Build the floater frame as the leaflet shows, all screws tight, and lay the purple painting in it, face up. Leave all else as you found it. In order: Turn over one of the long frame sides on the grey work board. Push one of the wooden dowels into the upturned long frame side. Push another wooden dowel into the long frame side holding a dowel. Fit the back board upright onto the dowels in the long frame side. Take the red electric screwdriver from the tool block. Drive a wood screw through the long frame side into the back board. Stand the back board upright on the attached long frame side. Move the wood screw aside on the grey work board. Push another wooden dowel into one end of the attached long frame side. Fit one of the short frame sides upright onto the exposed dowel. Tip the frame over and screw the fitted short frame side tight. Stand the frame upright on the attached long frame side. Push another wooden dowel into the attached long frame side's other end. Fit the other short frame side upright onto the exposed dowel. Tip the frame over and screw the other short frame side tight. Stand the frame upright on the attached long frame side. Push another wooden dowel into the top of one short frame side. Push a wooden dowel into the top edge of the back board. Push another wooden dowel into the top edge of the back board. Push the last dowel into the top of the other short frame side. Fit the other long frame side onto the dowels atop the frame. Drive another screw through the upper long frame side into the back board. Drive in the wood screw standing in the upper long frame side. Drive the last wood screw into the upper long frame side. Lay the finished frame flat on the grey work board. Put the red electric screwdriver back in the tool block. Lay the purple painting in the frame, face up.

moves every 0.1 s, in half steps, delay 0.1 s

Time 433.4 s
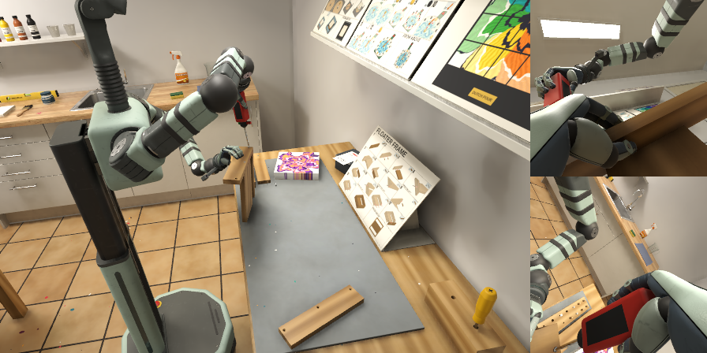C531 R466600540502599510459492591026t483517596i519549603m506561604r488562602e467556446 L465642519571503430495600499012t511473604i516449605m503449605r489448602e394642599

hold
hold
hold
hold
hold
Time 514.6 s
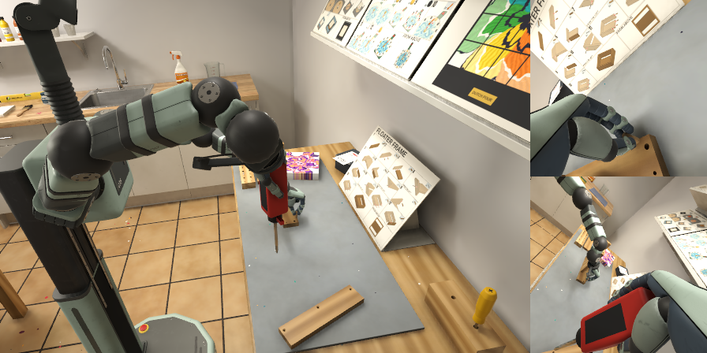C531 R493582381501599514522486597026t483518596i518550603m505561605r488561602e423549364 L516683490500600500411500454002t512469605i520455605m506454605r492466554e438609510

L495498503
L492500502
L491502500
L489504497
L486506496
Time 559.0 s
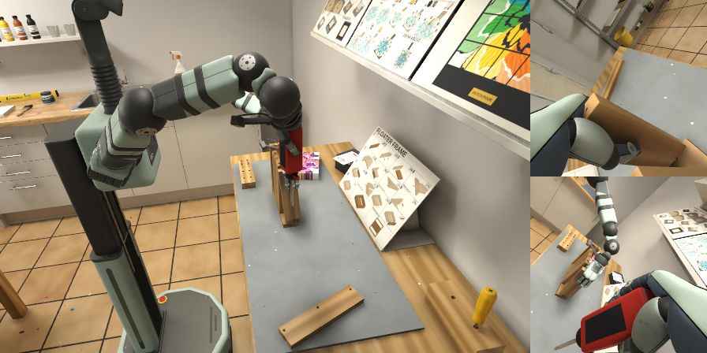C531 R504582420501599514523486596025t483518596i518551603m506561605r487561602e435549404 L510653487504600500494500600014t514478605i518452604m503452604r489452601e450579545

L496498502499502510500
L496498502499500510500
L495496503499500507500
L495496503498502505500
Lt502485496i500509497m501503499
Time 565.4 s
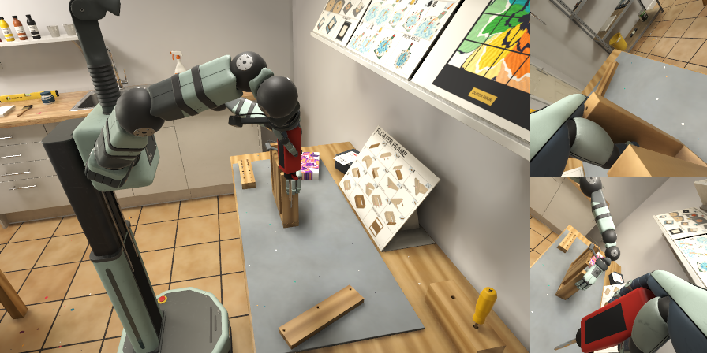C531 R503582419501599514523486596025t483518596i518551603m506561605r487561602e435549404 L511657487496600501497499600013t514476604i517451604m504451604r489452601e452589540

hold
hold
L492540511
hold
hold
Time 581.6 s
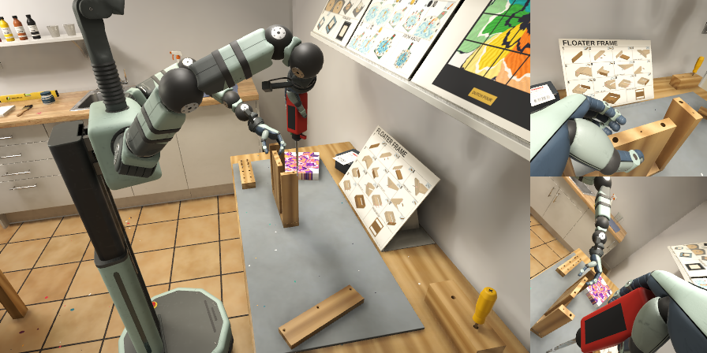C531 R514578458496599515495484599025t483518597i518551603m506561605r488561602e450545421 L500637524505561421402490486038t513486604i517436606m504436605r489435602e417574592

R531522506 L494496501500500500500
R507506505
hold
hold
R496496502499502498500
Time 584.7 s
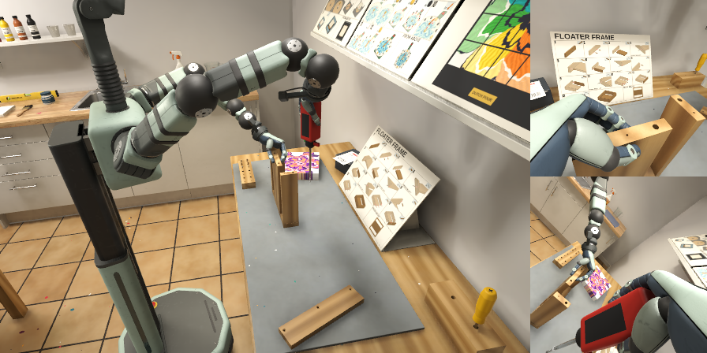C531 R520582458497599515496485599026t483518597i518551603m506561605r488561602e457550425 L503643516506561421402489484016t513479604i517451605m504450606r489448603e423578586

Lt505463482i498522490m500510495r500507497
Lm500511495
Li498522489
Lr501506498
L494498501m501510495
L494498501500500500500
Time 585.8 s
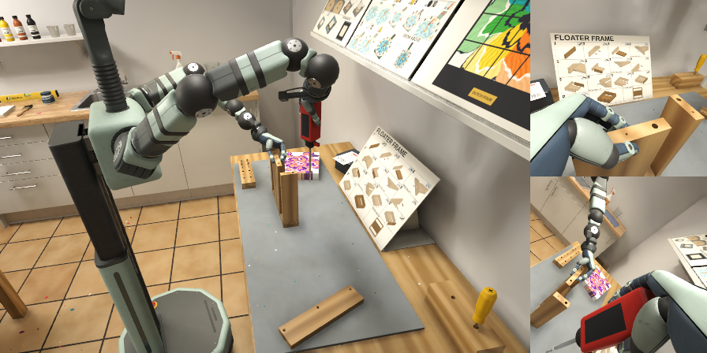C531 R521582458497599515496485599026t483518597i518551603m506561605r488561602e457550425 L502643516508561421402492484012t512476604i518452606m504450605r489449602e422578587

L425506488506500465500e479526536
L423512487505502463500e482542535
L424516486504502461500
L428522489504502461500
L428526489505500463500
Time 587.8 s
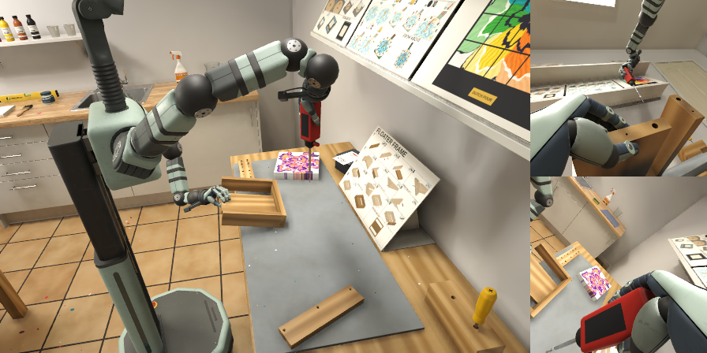C531 R520582459497599515496485599026t483518597i518551603m506561605r488561602e457550425 L448685510569517429472596496012t513476605i518452606m504451605r489450602e384660580

L496542500504500478500e468540386
L496530500501498486500
L495516503
L496504502
L496498502500500500500
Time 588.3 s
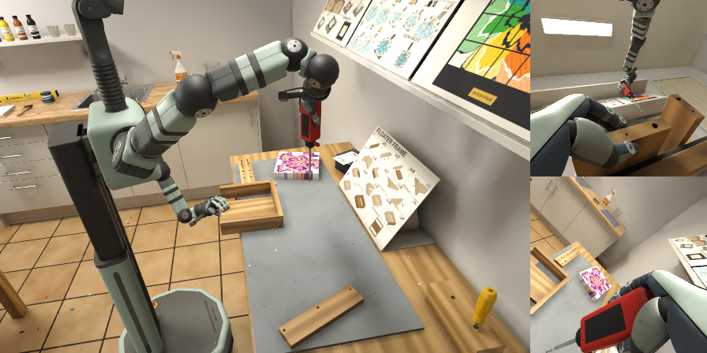C531 R520582458497599515496485599026t483518597i518551603m506561605r488561602e457550425 L446695511570506429489599498012t512476605i517453606m504451605r490450602e375669555

hold
L498498501
L498498501t504471488i499517492m500507497r500504498
Lt501490497i500506498m500502499r500502499
L496498502t500501500i500499500m500499500r500499500
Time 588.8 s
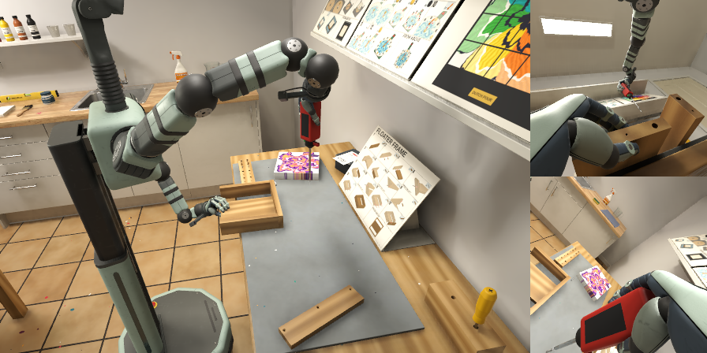C531 R520582459497599515496485599026t483518597i518551603m506561605r488561602e457550425 L446695511570506429490599499012t513476605i518452606m504451605r489450602e375669556

hold
L496498502i500499500m500499500r500499500
Lt500500499i500499500m500499500r500499500
Lt500502500i500497500m500497500r500497500
Lt500504499i500492499m500493500r500494500
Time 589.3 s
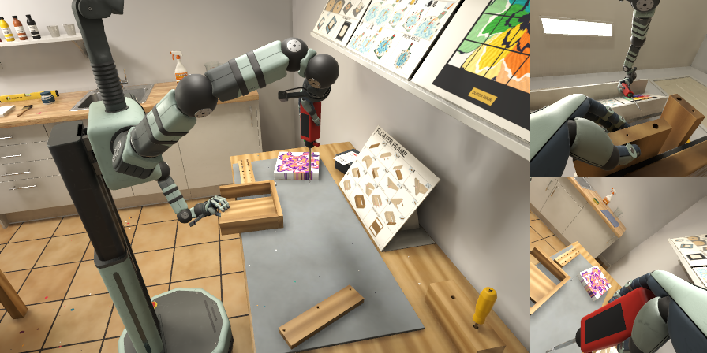C531 R520582458497599515496485599026t483518597i518551603m506561605r488561602e457550425 L446695511570507429489599499017t512479605i518450606m504449605r489448602e375669556

Lt500506499i500489499m500490500r500491500
Lt500505500i500489500m500491500r500491500
Lt500502500i500493500
L496498505e497500511
L480496518e482498535
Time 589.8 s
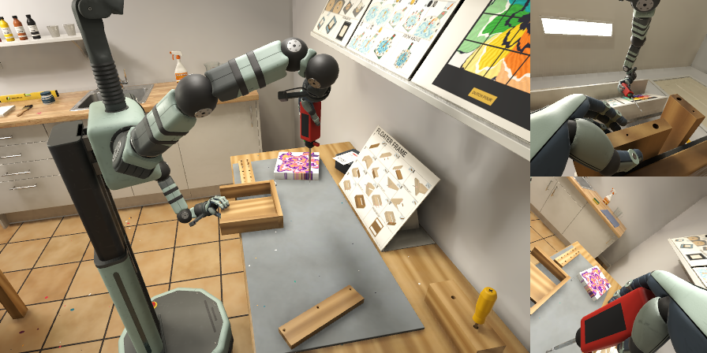C531 R520582459497599515496485599026t483518597i518551603m506561605r488561602e457550425 L446695511570506429489599499035t512485604i518438605m504438605r489438602e375669556

L465490532t500501500i500499500m500498500r500498500e470492562
L464472535499500510500i500498500e474476603
L472452529497502520500e489454631
L483436518496500530500e502438631
L494428506494500535500e508434612
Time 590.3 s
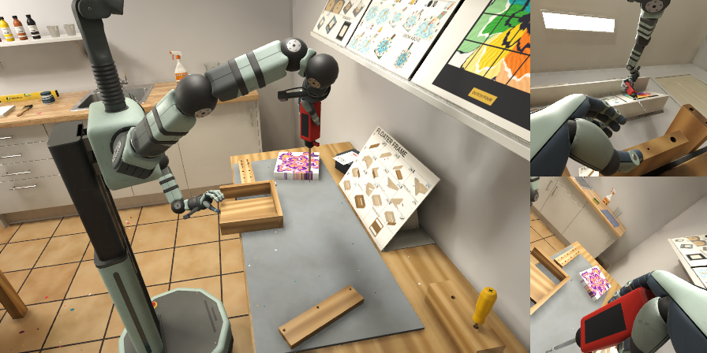C531 R520582459497599515496485599026t483518597i518551603m506561605r488561602e457550425 L440690517570511429482598498037t512486604i518436605m504436605r489435602e370664577

L507430501493500538500e516436589
L516438500493502538500
L530452504495502537500
L542464507495500537500
L557478508495500537500
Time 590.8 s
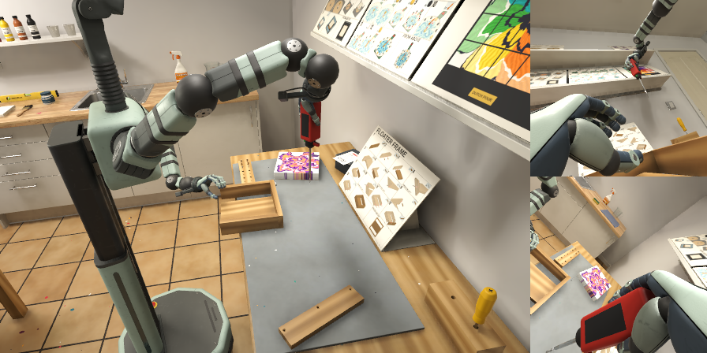C531 R520582458497599515496485599026t483518597i518551603m506561605r488561602e457550425 L443675518562531428451587494038t512486604i518435605m504436605r489435602e374648599

Rt524546482r501492498 L567488510495500537500
L572494511495500537500
L575494512496500539500
L574496510496500539500
L575496512496500539500e545464508
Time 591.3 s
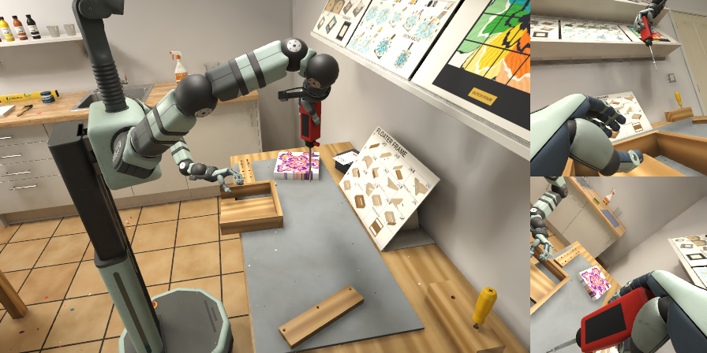C531 R520582459497599515496485599026t483518597i518551603m505561605r487561602e457550425 L460672521549547427424565491038t512486604i518435605m504436605r489435602e383639604

L572498511495502537500e548464504
L574496510495502537500e554462498
L575496512496500539500e558460494
L575496512496500539500
L573498513496500539500
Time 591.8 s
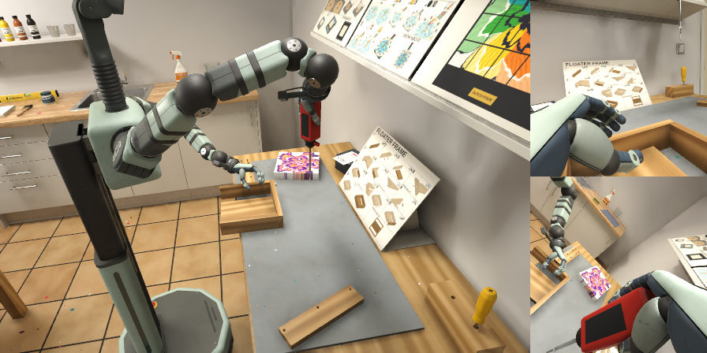C531 R520582459497599515496485599026t483518597i518551603m505561605r487561602e457550425 L480672523531557424407535489038t512486604i518435605m504436605r489435602e396630604

L573500513496500539500
L558514510496500539500
L541528508497500536500
L521536505496500531500
L505536502497498524500
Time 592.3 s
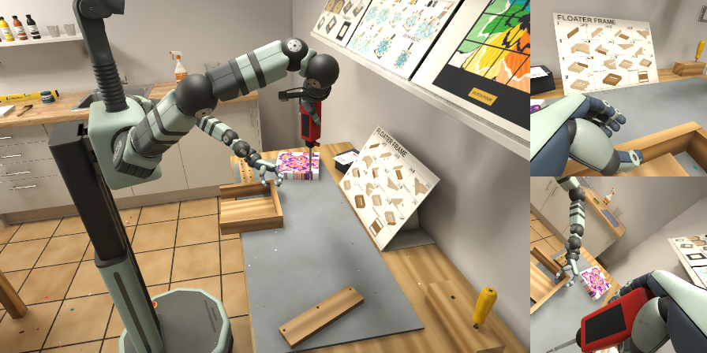C531 R520582458497599515496485599026t483518597i518551603m505561605r487561602e457550425 L497675525510561422401501488038t512486604i518435605m504436605r489435602e411621597

L498524501499498514500
L496510502500500504500
hold
hold
L497506490
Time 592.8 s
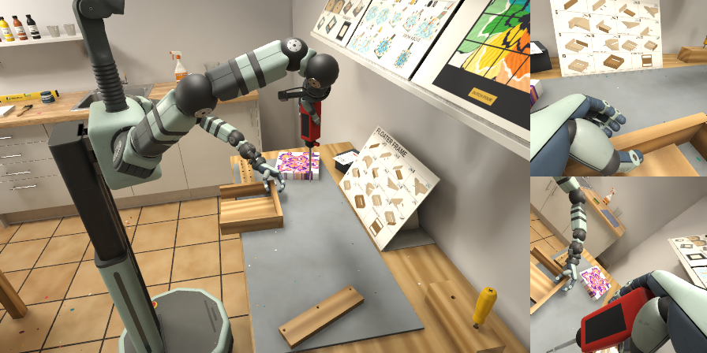C531 R520582459497599515496485599026t483518597i518551603m505561605r487561602e457550425 L498681525503561421401489488038t512486604i518435605m504436605r489435602e415622594

L500514479
L500522470e511524474
L500524466t501498500i500501500m500502500r500502500
L499522469t501495500i500505500m500505500r500505500
L499518478502500499500r500505500
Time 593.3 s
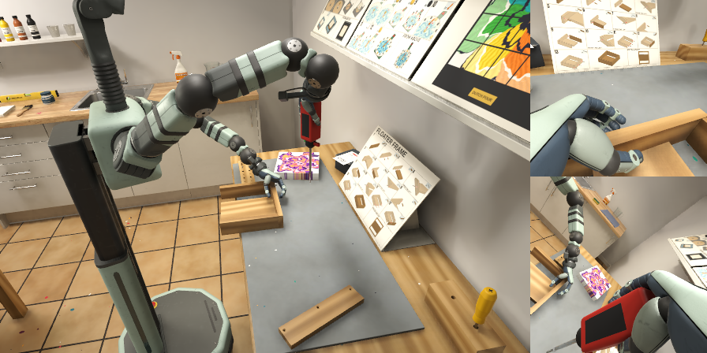C531 R520582458497599515496485599026t483518597i518551603m505561605r487561602e457550425 L499685520503561421401489488037t512486604i518435605m504436605r489435602e416626589

L499508489t500496500i500505500m500505500r500505500
Lt500497500i500504500m500505500r500506500
L496498500t500497500i500504500m500505500r500506500
Lt500497500i500504500m500505500r500506500
Lt500497500i500504500m500505500r500506500
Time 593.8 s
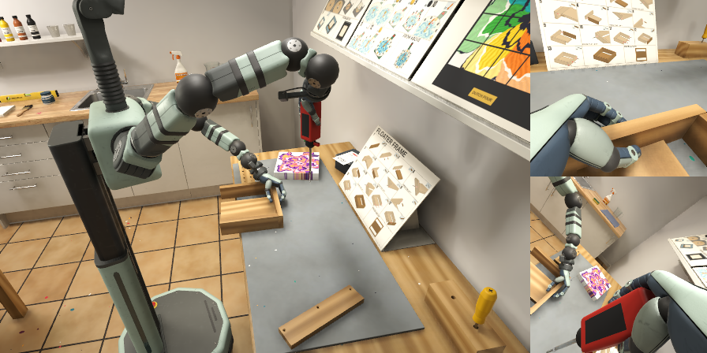C531 R520582459497599515496485599026t483518597i518551603m505561605r487561602e457550425 L499688517503562421401490488024t513480604i518443605m504444605r489444602e417627587

Lt500496500i500504500m500505500r500501500
Li500505500m499500500
Lt500496500i500505500
Lt500501500i500505500
Lt500494499i500504499m500505499r500503499
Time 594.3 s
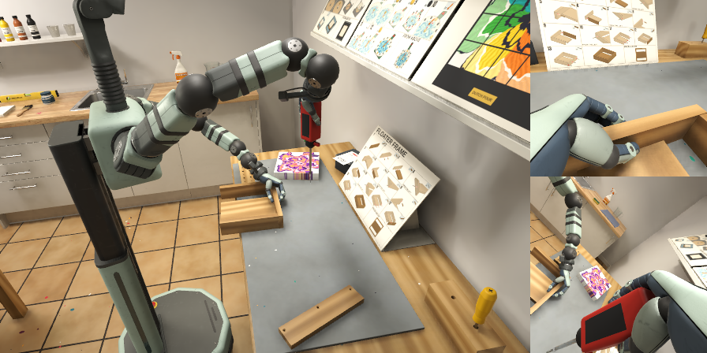C531 R520582459497599515496485599026t483518597i518551603m505561605r487561602e457550425 L499688517503562421401490488017t513476604i518448606m503446606r489445603e417627587

Lt502481493i499511495m501509497r501505498
Lt504468485i499518491m501511495r501506498
L498498501t504467483i499519491m501511495r501506498
L518498504m500512495
L542496507
L567496511t504466483m500510496
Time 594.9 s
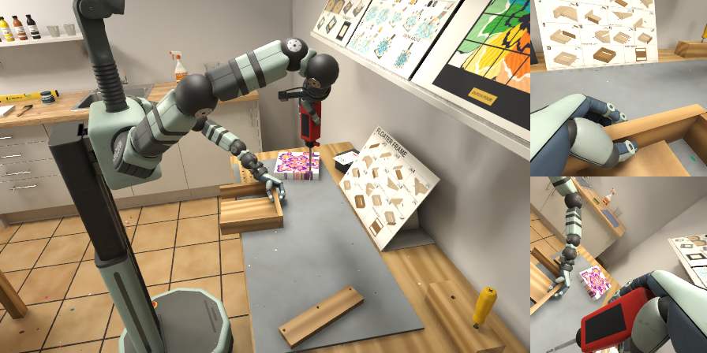C531 R520582459497599515496485599026t483518597i518551603m505561605r487561602e457550425 L500688517503562421401490489012t513475604i522451605m504449605r490448602e418627586

L582496513
L575484512501498493500
L556468511503500485500
L529444507504500473500
L507424505505498463500
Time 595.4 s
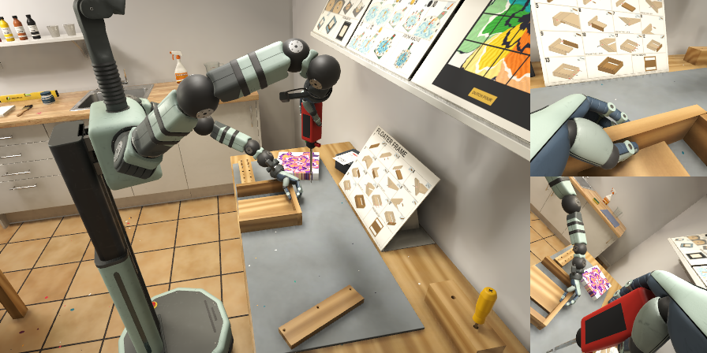C531 R521583458497599515496485599026t483518597i518551603m505561605r487561602e457550425 L518686519505562422401494489012t513475604i522452604m503449605r490448602e427625571

L491422505503498460500t506465482i494517492e479500550
L488424502503500460500
L486430499504500461500
L485432497506500460500
L478438498506500460500
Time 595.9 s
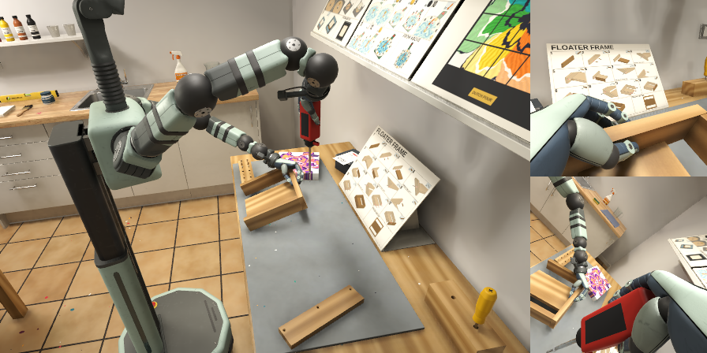C531 R520582459497599515496485599026t483518597i518551603m505561605r487561602e457550425 L519668519527560424405528488012t513475604i523452604m503449605r490448602e422624583

L474440498503502460500t506465482i493518491m501510495
L467444497503502460500
L462448498503500460500
L452454494503500460500e475522516
L442456493503500460500t507465482i497517492r500503499
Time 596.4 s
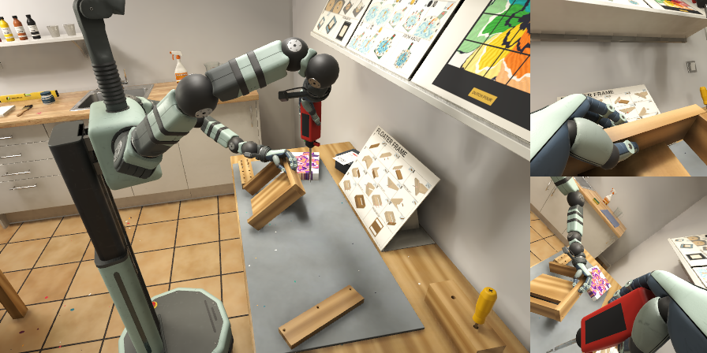C531 R520582459497599515496485599026t483518597i518551603m505561605r487561602e457550425 L513654519546550427420560491012t513475604i520451605m503450605r490449602e417624590

L430462492504500461500
L425466492504500461500
L423474492503500460500
L420480491503500460500
L420488491504500461500
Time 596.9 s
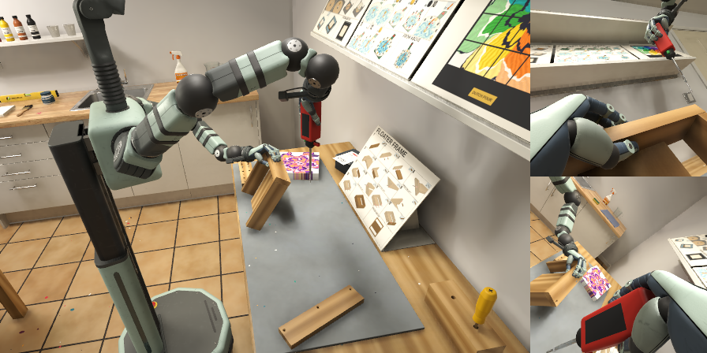C531 R520582458497599515496485599026t483518597i518551603m505561605r487561602e457550425 L497645516561534429446584494012t513475604i520451605m503450605r490449602e409630595

L422494490504502461500e471534497
L420502491504502461500i497519491
L423508492505500463500
L434510492504500470500
L450512495504500478500i500519492
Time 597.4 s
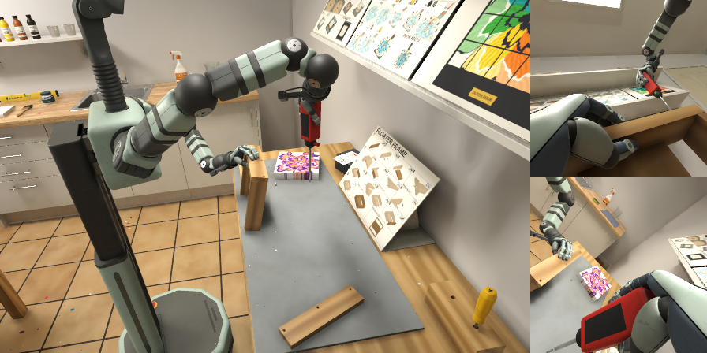C531 R520582458497599515496485599026t483518597i518551603m505561605r487561602e457550425 L477642514570513430479598498012t513474604i517450605m503449605r490448602e402637595

L471510497501502488500
hold
hold
L498506501
hold
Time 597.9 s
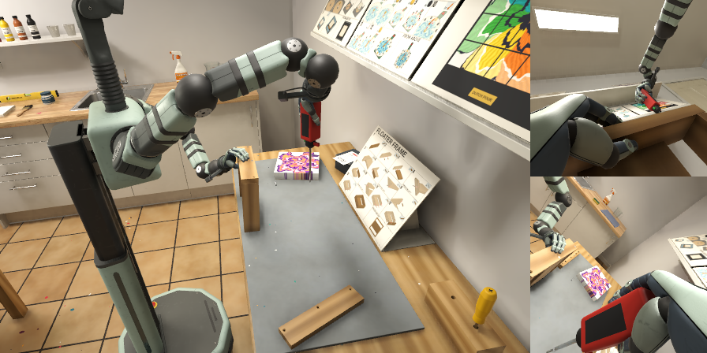C531 R520582459497599515496485599026t483518597i518551603m505561605r487561602e457550425 L471642513571506429491600499012t513473604i515449605m503448605r490448602e400640594

R479496511 L496506500501500502500
R458498523500498500500 L494506501
R436498537500496500500 L491506500500500500500
R422498544500496500500 L488506499499500498500
R415498548500496500500 L491506500
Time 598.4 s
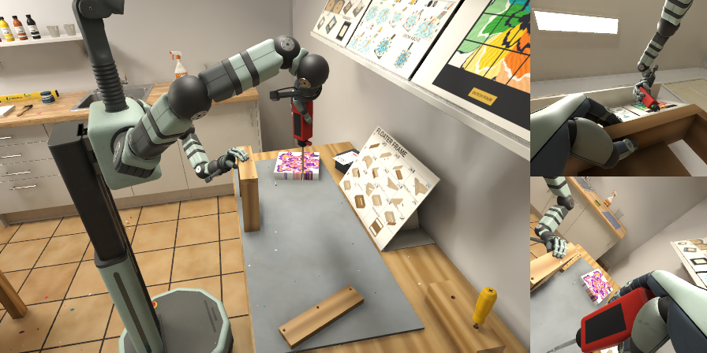C531 R513583463497599515495485599026t483518597i518551603m505561605r487561602e454550419 L470643513571505430492600499012t513473604i515449605m503448605r490448602e400640594

R415500548500496500500 L494504501500502500500t505468483i502519492m501512494
R414500551500496500500 L496504500
R414500551502496499500
R416500550502496499500
R415500548500496500500 L499504498501500502500
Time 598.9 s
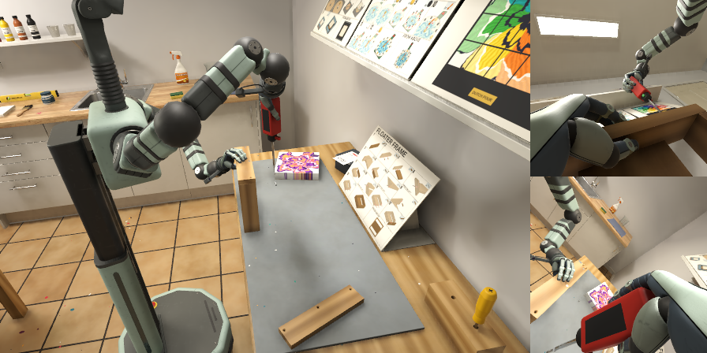C531 R492583476497599515491485598026t483518597i518551603m505561605r487561602e450558404 L469643513571503429494600499012t515474604i520450605m505449605r490448602e400641593

R425498543500496500500
R441498534501496502500
R464498522 Li496519491
hold
hold
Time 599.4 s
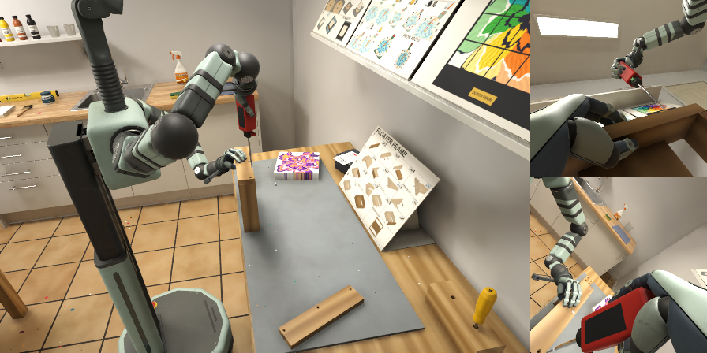C531 R476584485496599515488485598026t483518597i518551603m505561605r487561602e449562400 L468643513571503430494600499012t515474604i521450605m505449605r490448602e400641593

R497498499t524546483r503491498 Lt503467483i493520490
R497498499
hold
hold
Li498520491
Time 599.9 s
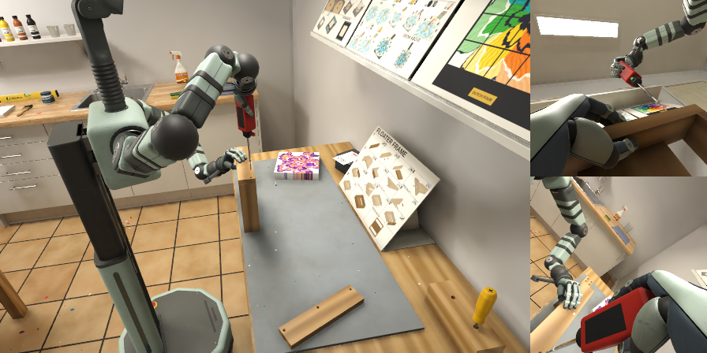C531 R475584485495599515488484598026t483518597i518551603m505561605r488561602e449562400 L469643513571504430494600499012t514473604i519449605m505448605r489448602e400641593

R496498505
R495498507
hold
R496496502
hold
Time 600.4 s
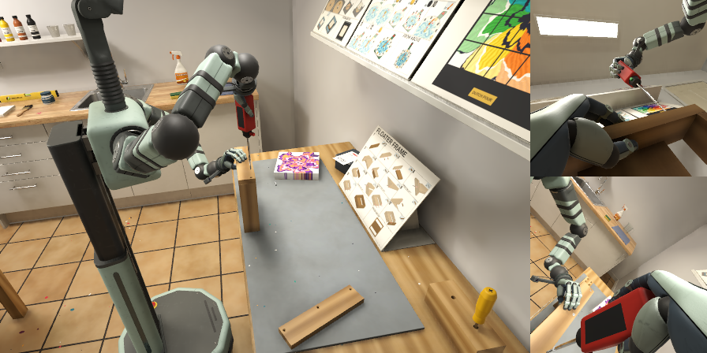C531 R475584486495599515488484598026t483518597i518551603m505561605r488561602e449562400 L469643513571504430494600499012t514473604i518449605m505448605r489448602e400641593

hold
R497504499
R496512500
R495520498
R495522498499500498500
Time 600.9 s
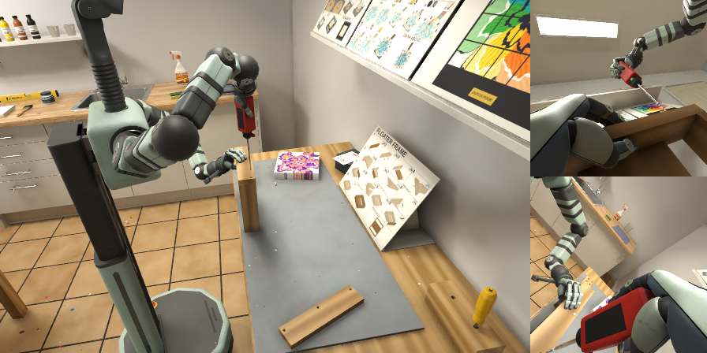C531 R475586486496599515488484598026t483518597i518551603m505561605r488561602e449563400 L468643513571504430494600499012t514473604i518449605m505448605r489448602e400641593

R496516500
hold
hold
hold
R497498499
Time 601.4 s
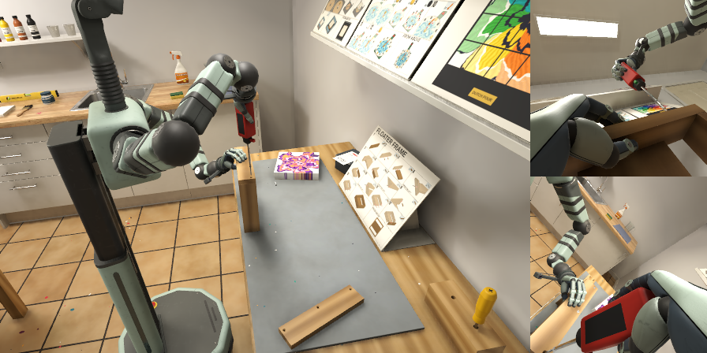C531 R475589486496599515488485598026t483518597i518551603m505561605r488561602e449565399 L469643513571504430494600499012t514473604i518449605m505448605r489448602e400641593

R497504499
R498508501
R496508502
R496508502
R496508502
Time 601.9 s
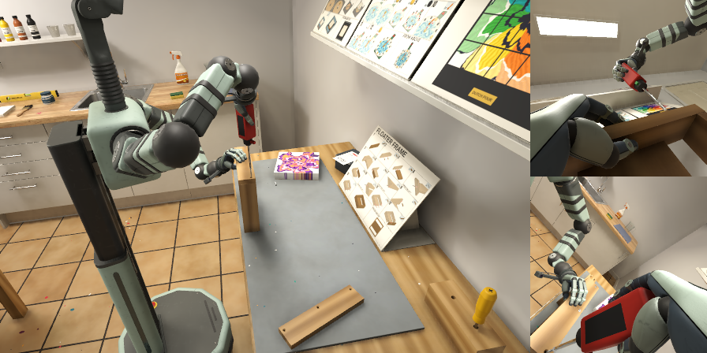C531 R475591485496599515488485598026t483518597i518551603m505561605r488561602e449566398 L469643513571504430494600499012t514473604i518449605m505448605r489448602e400641593

R498508501
R498508501
R496508502
R496508500
R496508500
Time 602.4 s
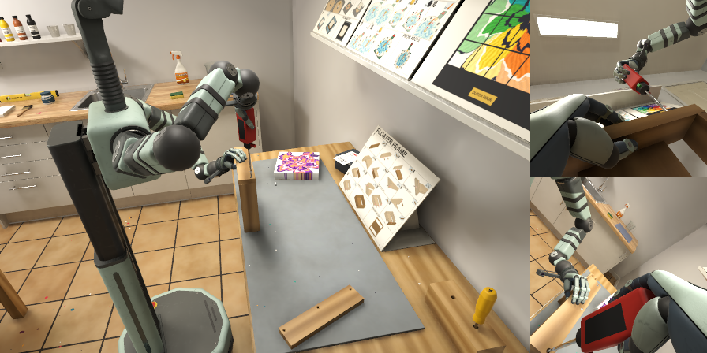C531 R475594486496599515488485598026t483518597i518551603m505561605r488561602e449567397 L469643513571504430494600499012t514473604i518449605m505448605r489448602e400641593

R498508501
R498508501
R496508502
R496508502
R498496501 L498498501500500500500
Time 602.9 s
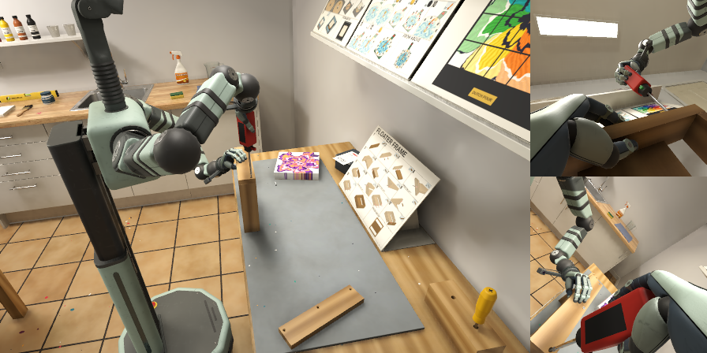C531 R475596486496599515488485598026t483518597i518551603m505561605r488561602e449568397 L469643513571504430494600499012t514473604i518449605m505448605r489448602e400641593

Li499519492
hold
hold
L496498500
hold
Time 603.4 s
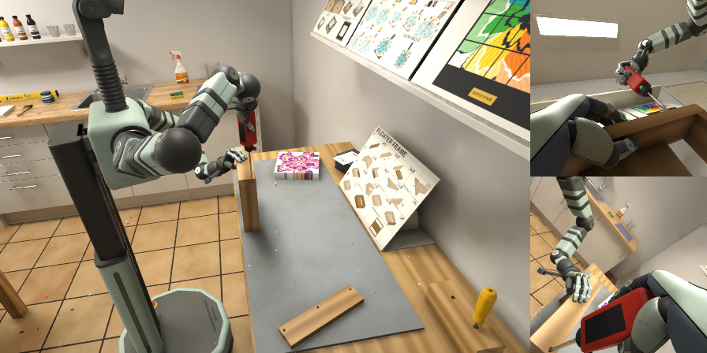C531 R475596486496599515488485598026t483518597i518551603m505561605r488561602e449568397 L469643513571504430495600499012t514474604i521450605m505449605r490448602e400640593

hold
R496498500
R496504500
R496510500
R496516500
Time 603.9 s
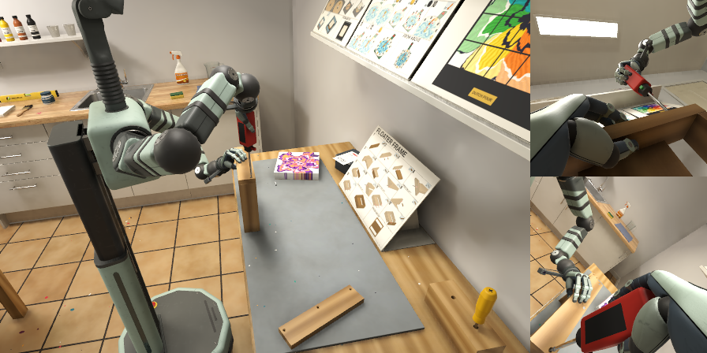C531 R475596486496599515488485598026t483518597i518551603m505561605r488561602e449568397 L469643513571504430494600500012t514474604i521450605m505449605r490448602e400640593

R498520501
R500526500
R502528499t533548480r502492498 L500498500
R501530497
R501532497
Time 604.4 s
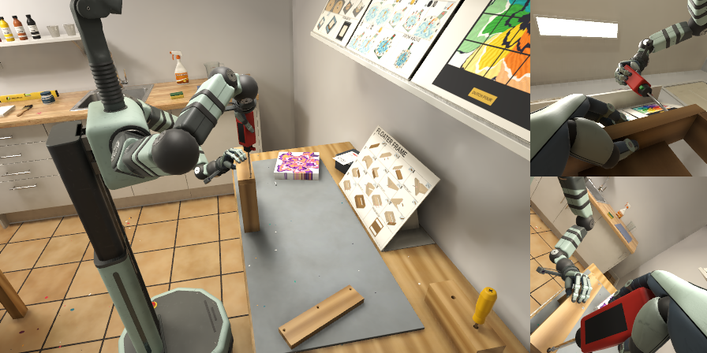C531 R475597486498599516488484598025t483518596i518551603m505561605r488561602e449569396 L468643513571504430494600500012t514474604i521450605m505449605r490448602e400641593

R499532498
R499532498
hold
Li496519491r501504499
hold
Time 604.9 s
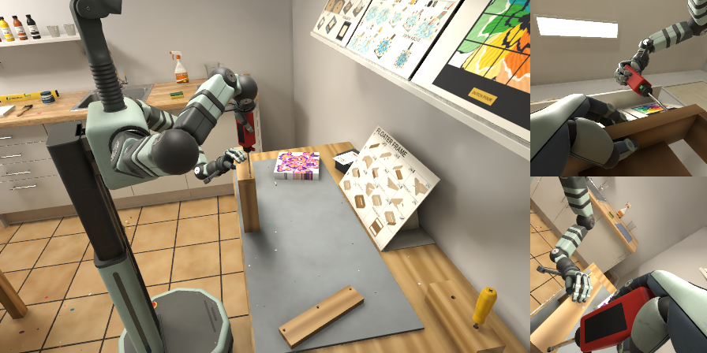C531 R474597486498599515487484598026t484518597i518551603m506561605r488561602e449569396 L468643513571504430494600499012t514474604i521450605m505449605r490448602e400641593

R501532497
Li503517493
hold
R499532498
hold
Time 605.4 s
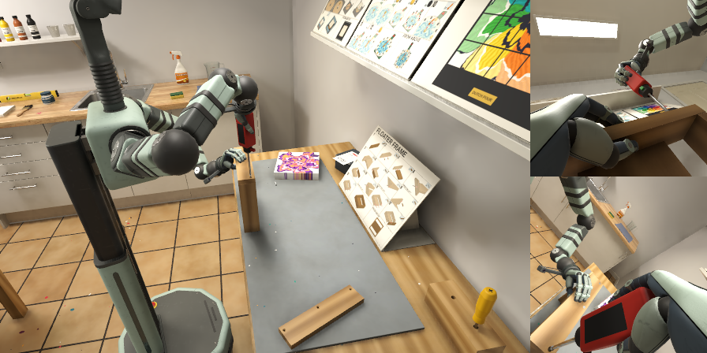C531 R475598486498599515487484598026t484518597i518551603m506561605r488561602e449569396 L468643513571504430495600500012t514474604i517450605m505449605r490448602e400640593

Li498518492
R500530496
R500532496
hold
hold
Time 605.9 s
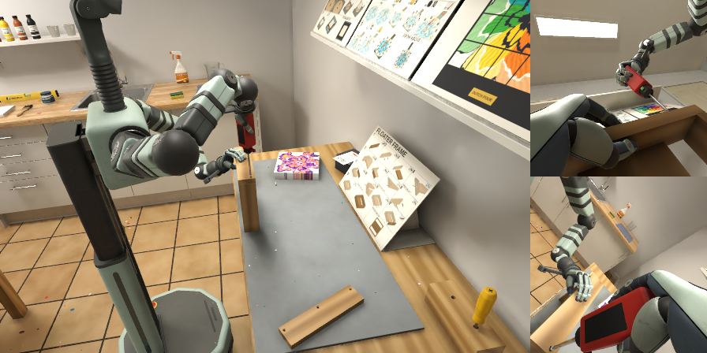C531 R474598486498599515487484598026t484518597i518551603m506561605r488561602e449569396 L468643513571504430495600500012t513474604i514450605m504449605r490448602e400640593

hold
R501532497
hold
hold
R500532496
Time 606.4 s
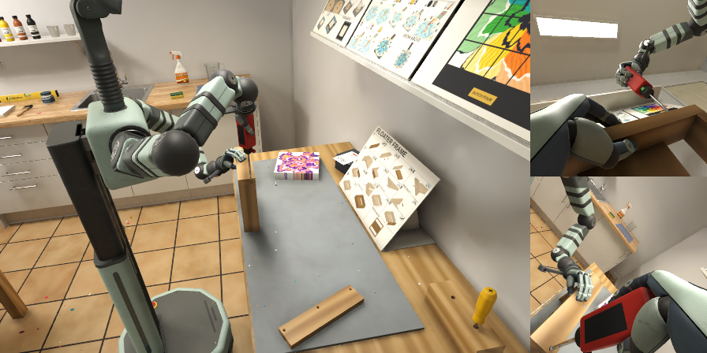C531 R475599486498599515487484598026t484518597i518551603m506561605r488561602e449569396 L468643513571504430495600500012t513474604i514450605m504449605r490448602e400640593

hold
R500532496
hold
R500532496
hold
